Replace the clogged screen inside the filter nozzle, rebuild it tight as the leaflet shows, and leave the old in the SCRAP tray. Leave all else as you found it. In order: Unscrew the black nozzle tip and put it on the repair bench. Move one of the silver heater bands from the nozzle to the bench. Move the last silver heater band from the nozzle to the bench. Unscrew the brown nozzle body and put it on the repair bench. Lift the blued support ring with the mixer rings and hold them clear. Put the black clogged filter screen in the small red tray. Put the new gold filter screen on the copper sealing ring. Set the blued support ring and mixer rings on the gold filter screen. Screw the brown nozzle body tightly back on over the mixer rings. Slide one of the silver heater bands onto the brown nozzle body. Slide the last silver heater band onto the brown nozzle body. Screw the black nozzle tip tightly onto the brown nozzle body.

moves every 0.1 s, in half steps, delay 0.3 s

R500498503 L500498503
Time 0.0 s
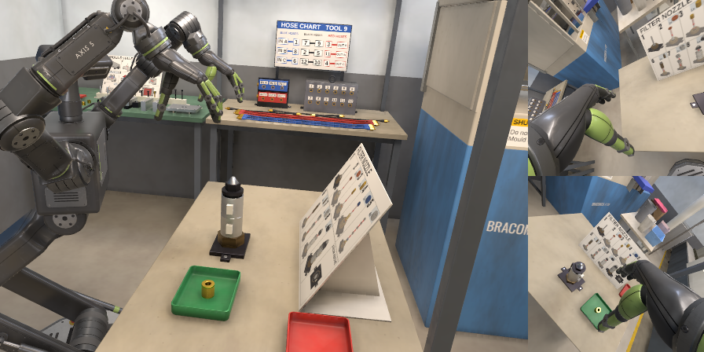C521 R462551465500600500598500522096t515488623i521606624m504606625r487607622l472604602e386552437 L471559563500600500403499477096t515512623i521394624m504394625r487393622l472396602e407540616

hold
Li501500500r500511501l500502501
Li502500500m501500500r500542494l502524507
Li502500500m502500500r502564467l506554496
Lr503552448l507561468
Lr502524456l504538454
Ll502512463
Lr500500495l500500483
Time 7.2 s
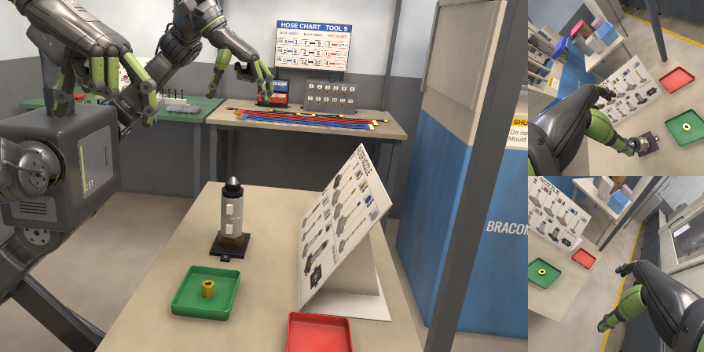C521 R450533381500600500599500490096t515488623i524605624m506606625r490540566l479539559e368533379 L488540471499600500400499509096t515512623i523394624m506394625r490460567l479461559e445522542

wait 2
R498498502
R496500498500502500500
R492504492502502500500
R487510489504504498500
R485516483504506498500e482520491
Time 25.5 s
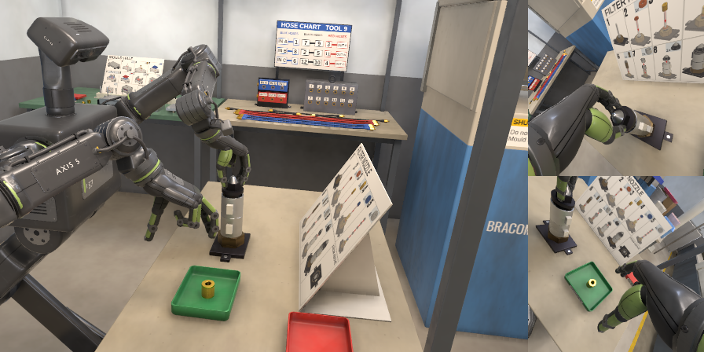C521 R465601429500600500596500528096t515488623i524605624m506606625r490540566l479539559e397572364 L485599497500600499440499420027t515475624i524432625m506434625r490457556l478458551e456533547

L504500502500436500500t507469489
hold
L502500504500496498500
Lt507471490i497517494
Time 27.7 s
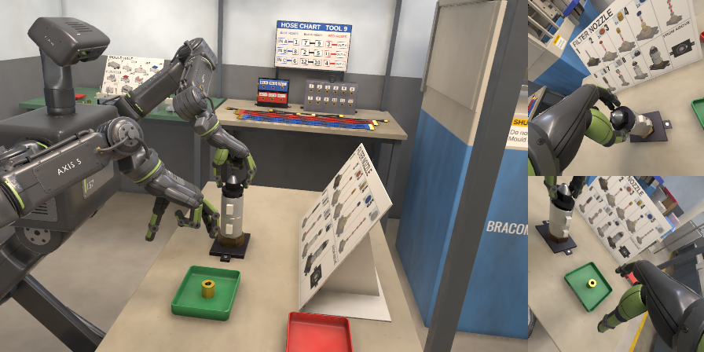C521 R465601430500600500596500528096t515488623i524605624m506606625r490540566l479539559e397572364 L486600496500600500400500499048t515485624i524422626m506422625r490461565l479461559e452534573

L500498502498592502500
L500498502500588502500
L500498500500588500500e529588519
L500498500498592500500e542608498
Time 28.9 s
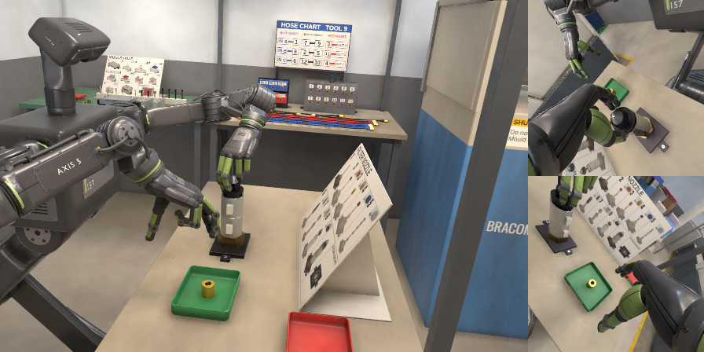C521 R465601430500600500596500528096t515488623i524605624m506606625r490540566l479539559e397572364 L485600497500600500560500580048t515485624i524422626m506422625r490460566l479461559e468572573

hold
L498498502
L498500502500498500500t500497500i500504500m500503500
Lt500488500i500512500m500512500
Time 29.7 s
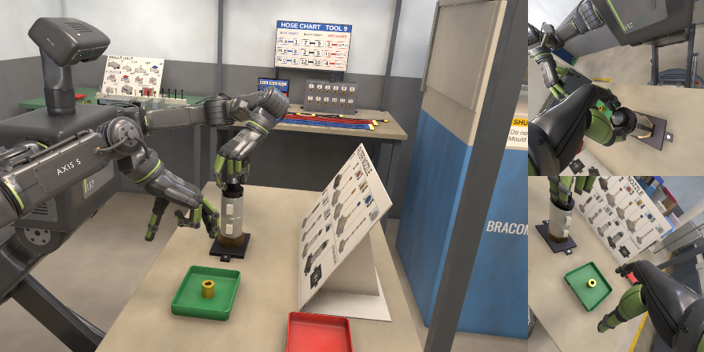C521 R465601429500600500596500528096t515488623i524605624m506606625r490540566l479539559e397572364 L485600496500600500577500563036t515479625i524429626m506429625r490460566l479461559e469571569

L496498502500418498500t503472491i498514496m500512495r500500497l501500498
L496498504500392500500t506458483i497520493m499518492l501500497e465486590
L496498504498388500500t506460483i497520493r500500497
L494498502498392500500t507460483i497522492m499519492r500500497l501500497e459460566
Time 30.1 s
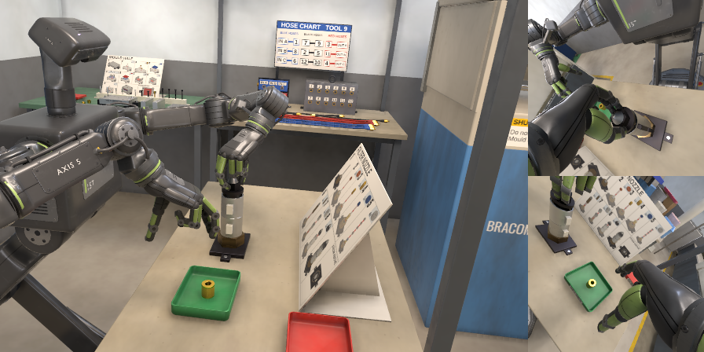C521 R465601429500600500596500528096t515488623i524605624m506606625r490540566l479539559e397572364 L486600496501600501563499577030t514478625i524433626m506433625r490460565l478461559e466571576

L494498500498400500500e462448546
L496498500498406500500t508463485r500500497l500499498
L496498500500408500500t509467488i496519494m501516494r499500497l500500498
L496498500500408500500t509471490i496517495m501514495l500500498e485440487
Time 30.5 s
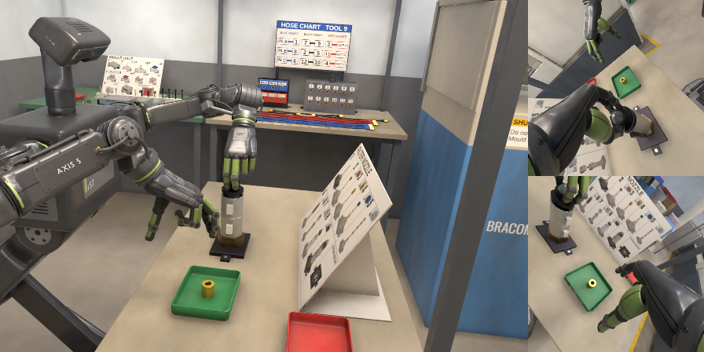C521 R465601430500600500596500528096t515488623i524605624m506606625r490540566l479539559e397571363 L486600497500600501489499599027t512475624i525433625m505433625r491460562l479461556e458563590

L494500500500406500500t508473491i496516495m501513495r500499497l500499498
L494500500500402500500t507476493i496515496m500512496r500499498
L496500498500398500500t507478494i497514496m500511496l500499499
L496500498502392500500t506479494i497515496r500499499l500499499e511438403
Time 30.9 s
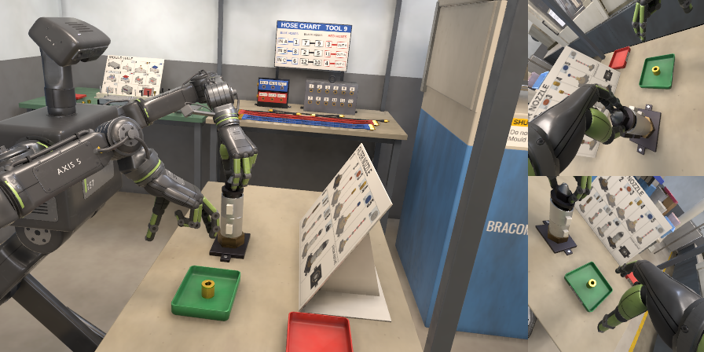C521 R465601430500600500596500528096t515488623i524605624m506606625r490540566l479539559e397572364 L486599497500600500429500570028t513475624i525433626m506433625r490460559l479461553e455551589

L496500498502386500500
L498500498502384500500t506476493i497516495r500498499l500499499e500446382
L498500500502386500500t506471490i497518494m500513495
L498500500502386500500t507468488i497519493m500515494
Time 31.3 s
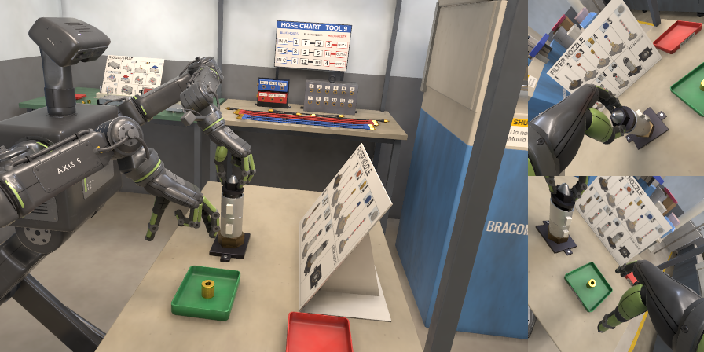C521 R465601430500600500596500528096t515488623i524605624m506606625r490540566l479539559e397571364 L486599497499600499400499502028t514476624i525432626m506433625r490459557l478459551e457539571

L498500500502386500500t507467488i497520493e497488400
L500500500502386500500m499515494r499499500e481476401
L500500500500386500500t507466488e484488415
L500500500500386500500e511528443
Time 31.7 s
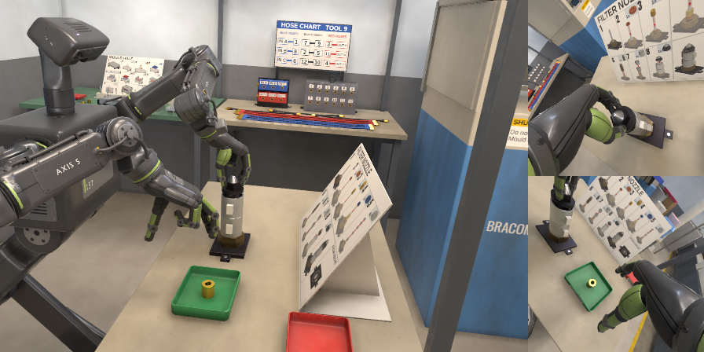C521 R465601429500600500596500528096t515488623i524605624m506606625r490540566l479539559e397572364 L485599497500600499432499427028t514476624i525433625m506433625r490457556l478458551e456534549

L502500502500414500500t506468489i496519494m500514495e527544473
L502500502500460500500t506470489m500513495
Lt506471490i496518494m500512495
Lt507472491i496517495
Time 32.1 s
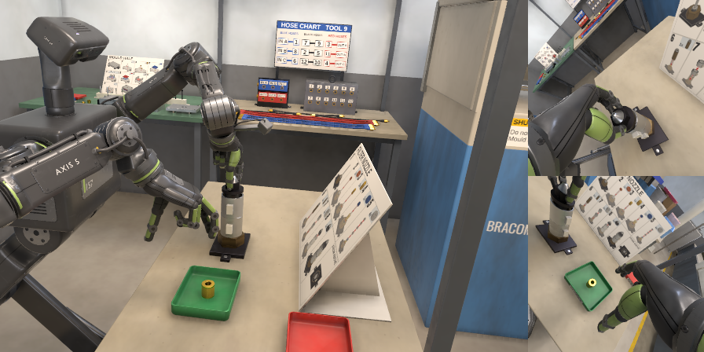C521 R465601429500600500596500528096t515488623i524605624m506606625r490540566l479539559e397571364 L485599496500600500507500400027t515476624i525433625m505434625r490457556l478458551e457537537

Lt506474492i497516495m500511496
Lt502487497i499508498m500505498
Lt499500500i501500500m501500500
Lt499502500i501498500m500497500
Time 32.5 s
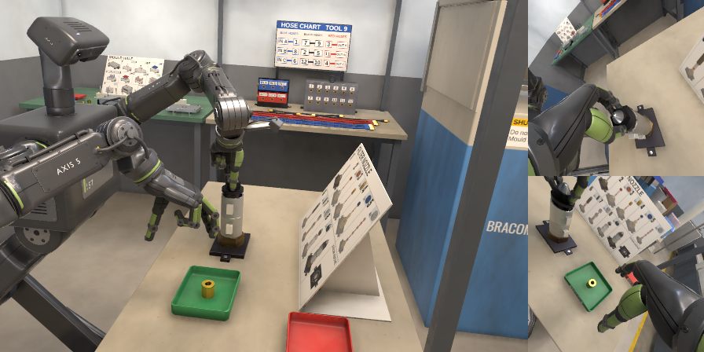C521 R465601429500600500596500528096t515488623i524605624m506606625r490540566l479539559e397571364 L485599496500600500516500401028t515476624i524432626m505434625r490457556l478458551e458537537

L500500502500502500500t499504500i500496500m500496500
L500500502500530500500t500509499i500490499m500489500r500502502l500501502e486482499
L498498502500574500500i499491500m501488500r500501503l500501503e464452508
L496496502502604500500t501504500i499494500m501490500r500502507l501503504e463446528
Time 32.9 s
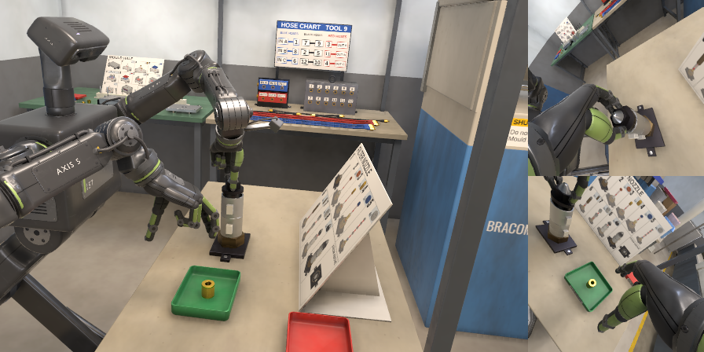C521 R465601429500600500596500528096t515488623i524605624m506606625r490540566l479539559e397571364 L485599496501600500516500401033t514479625i525430626m505431625r490457556l478458551e458537537

L494496504502612500500i499499500m501498500r500500505l501501505
L498498504500612502500t500498501r500501503
L500498504500614502500m500503500r500500502l500500503
L500498502500612500500t500499500r500500502
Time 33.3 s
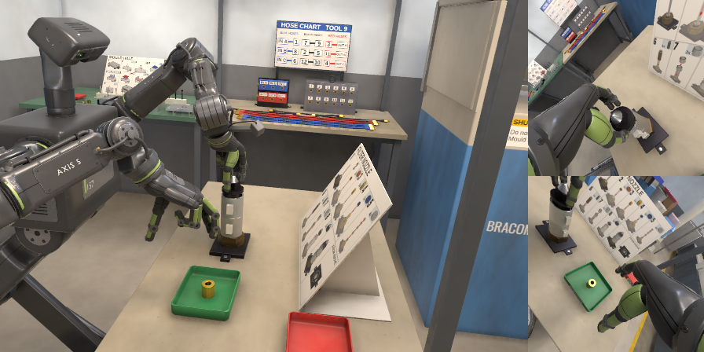C521 R465601429500600500596500528096t515488623i524605624m506606625r490540566l479539559e397571364 L485599496500600500451500413050t515486624i524422626m506419625r490459562l479461555e452528544

L496498500498612500500r500500502l500500502
L496498500498612500500e500536610
L496498502500612500500r500501501l501500501
L498498502500608500500r500501501
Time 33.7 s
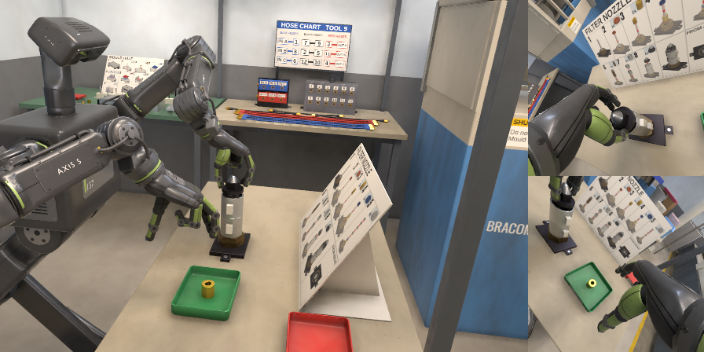C521 R465601430500600500596500528096t515488623i524605624m506606625r490540566l479539559e397571364 L486599496500600500402500478047t515484625i524422625m506422625r490459564l478461558e452531565

L500498502498600500500e498558580
L500498502498594500500
L498498502498590500500
L498498502498586502500e523582527
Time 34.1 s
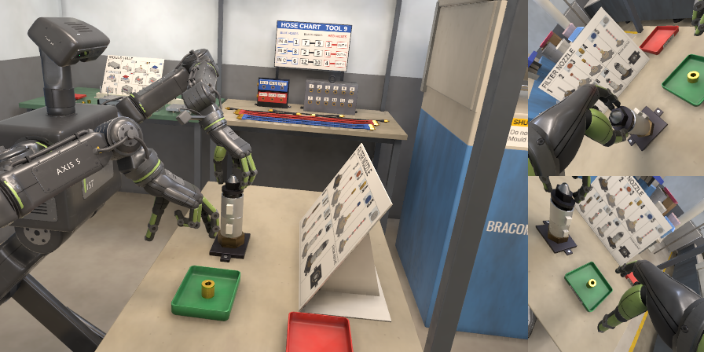C521 R465601430500600500596500528096t515488623i524605624m506606625r490540566l479539559e397572364 L485599496500600501416500554047t515484624i524422625m506422625r490460566l479461559e452542585

L500498502500588502500e538604508
L500498502500594500500e547610482
L500498502500600500500
L500500502500606500500
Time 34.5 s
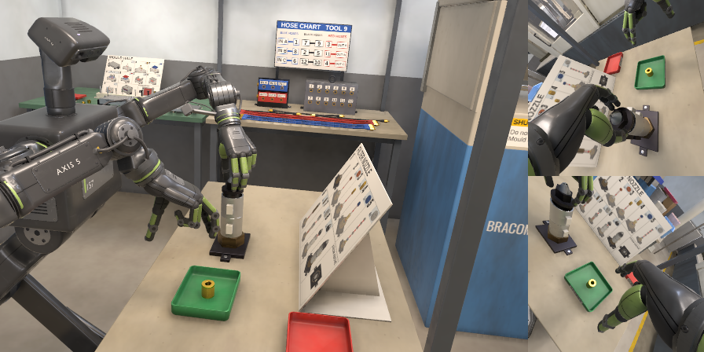C521 R465601429500600500596500528096t515488623i524605624m506606625r490540566l479539559e397572364 L485599496500600500467500594047t515484624i524422625m506422625r490460566l479461559e457559591

L498498500500612500500
L496498500500614500500e537512408
L498498500500596500500e528492414
L498498500500554500500
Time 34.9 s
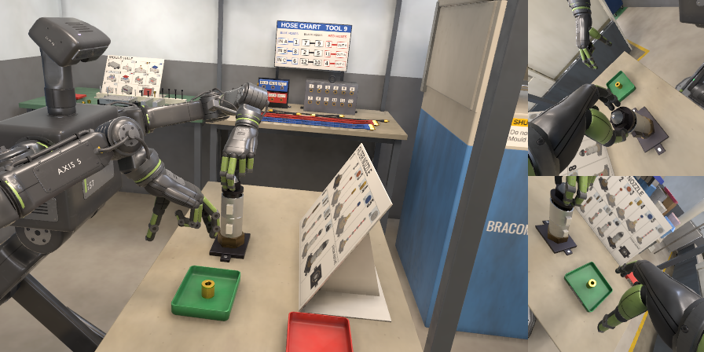C521 R465601430500600500596500528096t515488623i524605624m506606625r490540566l479539559e397572364 L486599497500600500542500591047t515484624i524422625m506422625r490460566l479461559e465572580

L498498502502518498500
hold
L498498504
Lt500490500i500509500m500509500
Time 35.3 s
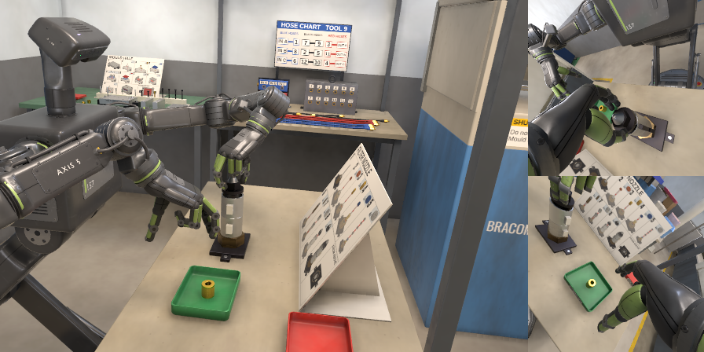C521 R465601429500600500596500528096t515488623i524605624m506606625r490540566l479539559e397572364 L485599496500600499578501563047t515484624i524422625m506422625r490460566l479461559e469571569

L498498502500498500500t500488500i500512500m500512500
Lt500488500i500512500m500512500
R498498502 Lt501495498i500500499m500500499
L496498502500482500500t502481495i499504498m500505497r500500498l500500498
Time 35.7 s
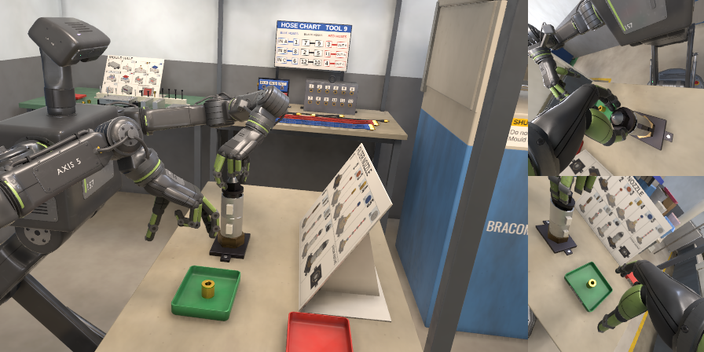C521 R465601429500600500596500528096t515488623i524605624m506606625r490540566l479539559e397572364 L486599496500600500577500564035t515479625i524429625m506429625r490460566l479461559e469571569

L496500502500438500500t504466488i498512496m500512494r500500497
L496498502500402500500t505462485i498515495m500515494l501500497e470490584
L494496502498388500500t506461484i498518495m499517494r500500497
L494498500498390500500i497520494m499518493r500500497l501499498e458466576
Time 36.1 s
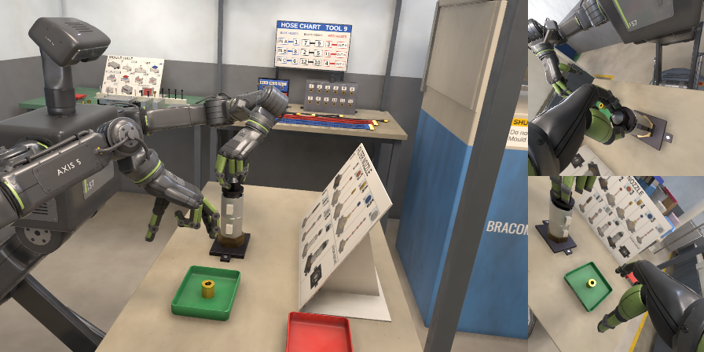C521 R466602429500600500596500528096t515488623i524605624m506606625r490540566l479539559e397572364 L486599497500600501563499578030t514476624i524432625m506432624r490460564l479461558e467571574

L494498500498396500500t507462484l500500498e459448556
L494498500498402500500r500500497l500500498
L496498500498406500500
L496500500500408500500t507463485i498519494r500499497l500499498e482440495
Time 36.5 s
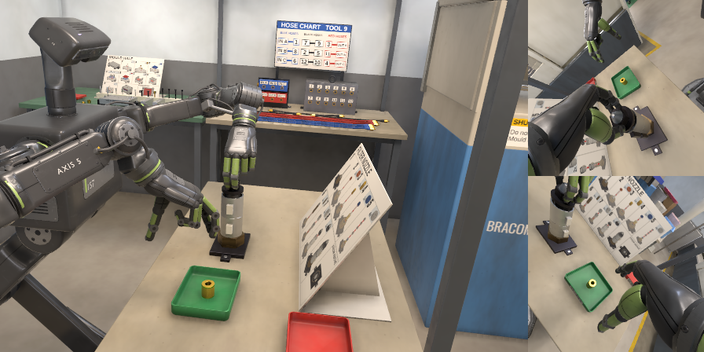C521 R465601430500600500596500528096t515488623i524605624m506606625r490540566l479539559e397572363 L486599497500600501489499599028t513475624i523432625m505432624r490460561l479460555e459564589

L496500500500406500500
L496500500500404500500t507464486m500517494r500499498l500499498
L496500500500400500500
L496500500500392500500t507465486i497518494r500499499l500499499e507438413
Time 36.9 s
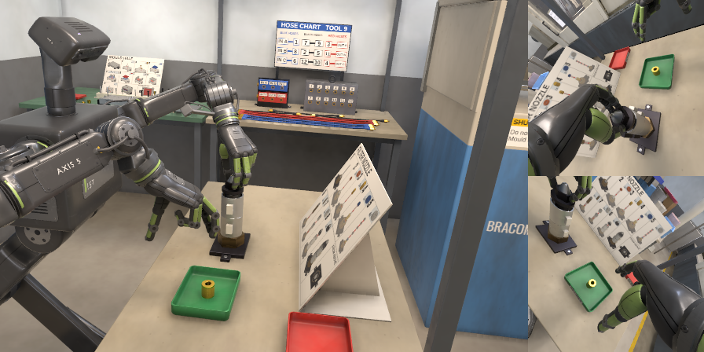C521 R465601430500600500596500528096t515488623i524605624m506606625r490540566l479539559e397571364 L486599497500600500429500570028t513475624i524432625m505432624r490459558l478460553e455552590

L498500500502388500500t507466487m501516494l500499499
L498500500502386500500m501515494r500499499e504446386
L498500500502386500500t506467488i498517495r499499499e498454384
L498500502500384498500r499499499
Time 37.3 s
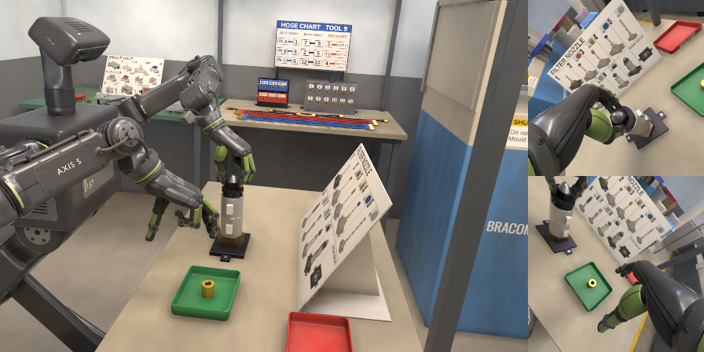C521 R465601430500600500596500528096t515488623i524605624m506606625r490540566l479539559e397572364 L485599497499600499400499501028t514475624i524432625m505433625r490458557l478459551e456540574

L500500502500384498500e501490400
L500500502500386500500e489484402
L500500502500386500500e479480405
L500500502500384500500t505468488m499514494r500499500e500512428
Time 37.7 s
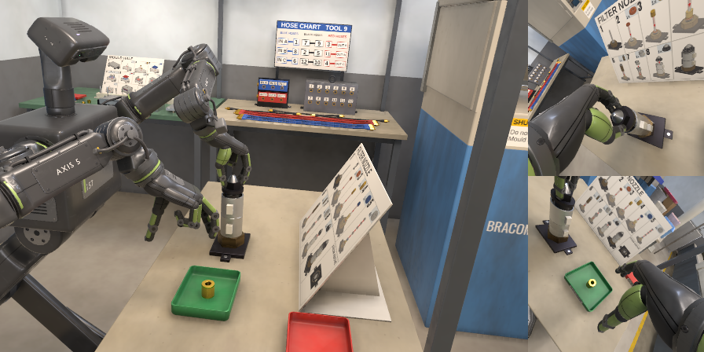C521 R465601429500600500596500528096t515488623i524605624m506606625r490540566l479539559e397572364 L485599496500600499432500427028t515475624i524432625m506433625r490458556l478458551e456534552

L500500502500394500500e524542459
L500500504500436500500
hold
L498500504500496500500t505467487
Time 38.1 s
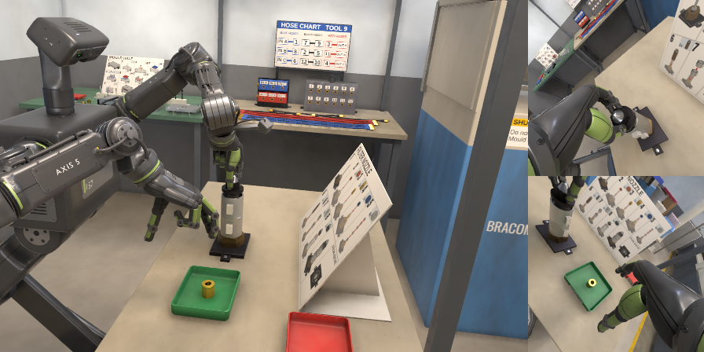C521 R465601429500600500596500528096t515488623i524605624m506606625r490540566l479539559e397571364 L485599496500600500506500400028t515475624i524432625m505433625r490457556l478458551e456535537

hold
hold
Lt503476492i498513496m501510496
Lt501493498i499504499m500503499
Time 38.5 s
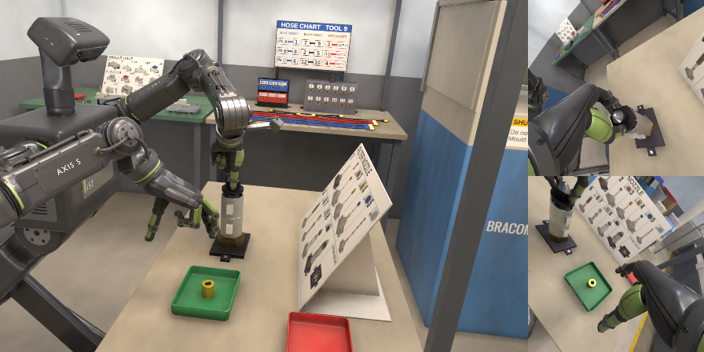C521 R465601429500600500596500528096t515488623i524605624m506606625r490540566l479539559e397571364 L485599496500600500516500401028t515475624i524432625m505433624r490457556l478458551e457537537

Lt500501500i500499500m500499500
L498500504500510500500t500503500i500496500m499497500
L498500504500548500500t500505500i500494500m500494500e480472507
L498498504500588500500t501509500i500490500m501488500r500500503l500500503e461446516
L496496502500608500500t501507500i500494500m501491500r500502506l500501504
L496496502500612500500t500503500m501496500r500501504l501502506
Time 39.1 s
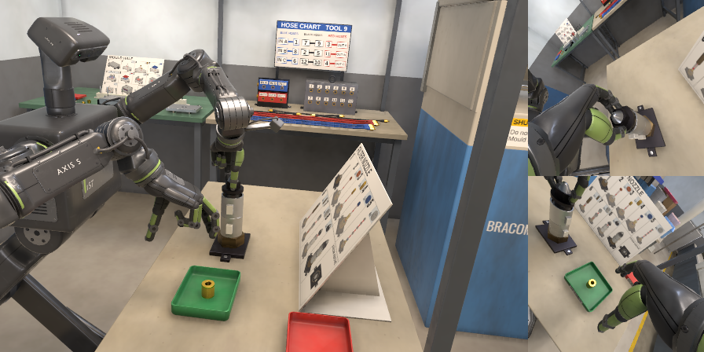C521 R465601429500600500596500528096t515488623i524605624m506606625r490540566l479539559e397572364 L485599496499600500509500400034t514479624i524429625m505431625r490457556l478458551e456534538

L498498502500612500500r500502505l501501503
L500498504500612500500t500499500r500501504
L498498502498612500500r500502503l500500502
L496498502498612500500r500500502e500524610
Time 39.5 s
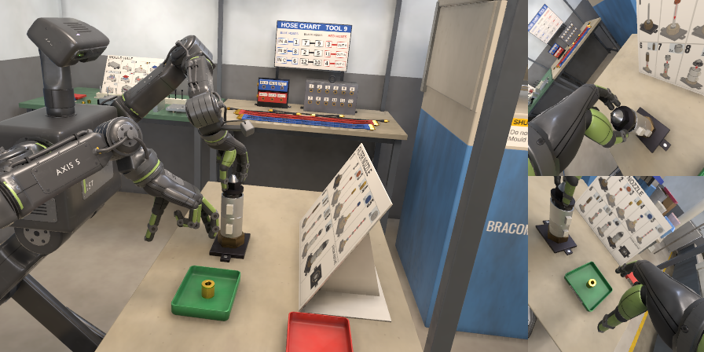C521 R465601429500600500596500528096t515488623i524605624m506606625r490540566l479539559e397572364 L485599496500600500436500423049t515486624i524422625m506421625r490458561l478460556e452528550

L496498502500612500500r500500502
L496498502500612500500e497552604
L498500502498606500500l501501501
L500498502498598500500
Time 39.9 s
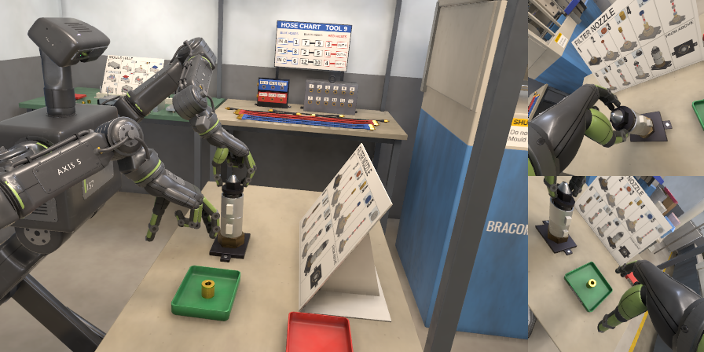C521 R465601430500600500596500528096t515488623i524605624m506606625r490540566l479539559e397571364 L485599497500600500400500496048t515485624i524422625m506422625r490460565l478460558e452533573

L500498502498592500500e505558552
L500498500498588502500e514564535
L500496500500586502500e531588518
L500498502500590500500e544610498
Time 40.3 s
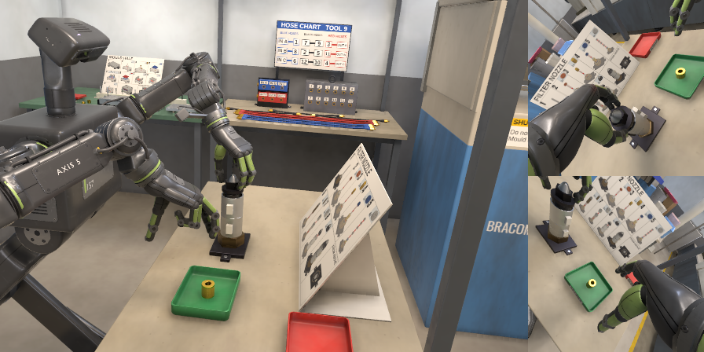C521 R465601430500600500596500528096t515488623i524605624m506606625r490540566l479539559e397572364 L485599497501600501426500567048t515485624i524422625m506422625r490460566l479461559e452546589

L500500504500596500500e545600476
L500500502500602500500
L498498500500610500500
L496498500500614500500
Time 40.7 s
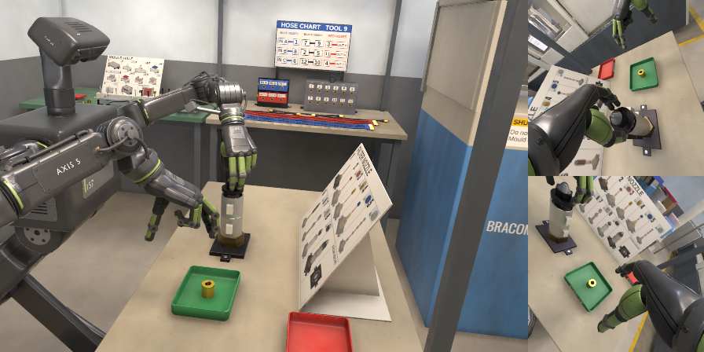C521 R465601429500600500596500528096t515488623i524605624m506606625r490540566l479539559e397572364 L485599497500600501482500598048t515485624i524422625m506422625r490460566l479461559e460566589

L498498500500612500500e533502408
L498498500500582500500
L498498502502536500500
L498498504
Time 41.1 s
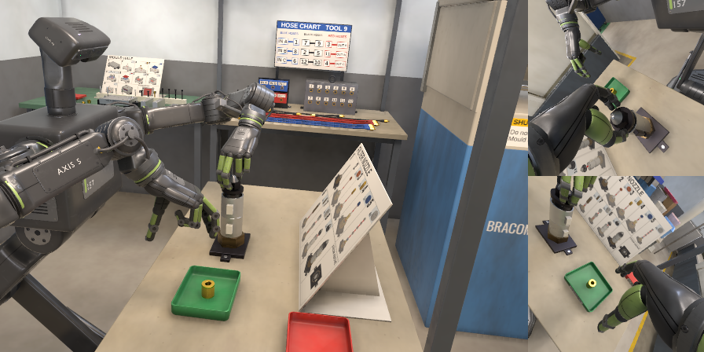C521 R465601430500600500596500528096t515488623i524605624m506606625r490540566l479539559e397572364 L485599497500600499558500581048t515485624i524422625m506422625r490460566l479461559e468572573

hold
Lt500498500i500502500m500501500
Lt500488500i500512500m500511500
hold
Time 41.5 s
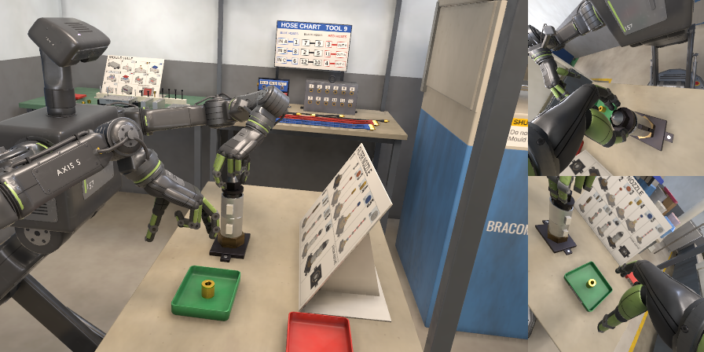C521 R465601429500600500596500528096t515488623i524605624m506606625r490540566l479539559e397572364 L485599497500600500577500563048t515485624i524422625m506422625r490460566l479461559e469571569

Lt500489500i500511500m500511500
L496498502500498500500t500499499i499500500m500502500
Lt501483496i499506498m500506498r500500498l500500499
L498500502500496500500t503467489i498513496m500512495r500500497l500500497
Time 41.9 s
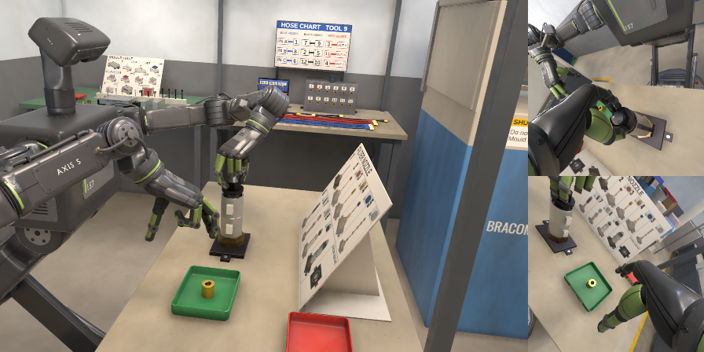C521 R465601429500600500596500528096t515488623i524605624m506606625r490540566l479539559e397572364 L486599497500600500577500564033t515479625i524432625m506431625r490460566l479461559e469571569

L498498502500464500500t505459484i498517494m499516492l501500497
L496498502500418498500t505461484r500500497e476490573
L494498502498392498500t506460484i497520494m499519493r500500497l501499498
L494498502498388500500i497520493m500518493l501499498
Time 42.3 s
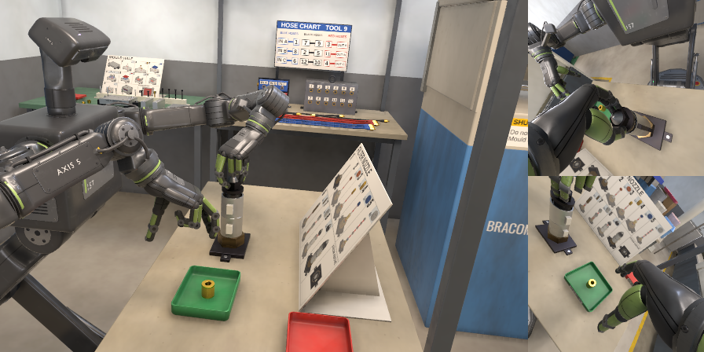C521 R465601429500600500596500528096t515488623i524605624m506606625r490540566l479539559e397572364 L486599497500600501574500567030t514477624i524433625m506432625r490460564l479461557e468571571

L496498500498394500500r500500497l500500498e457452564
L496498500498402500500l500500498e452414545
L496500500498406500500r500499497l500500498e451398523
L496500502500410500500
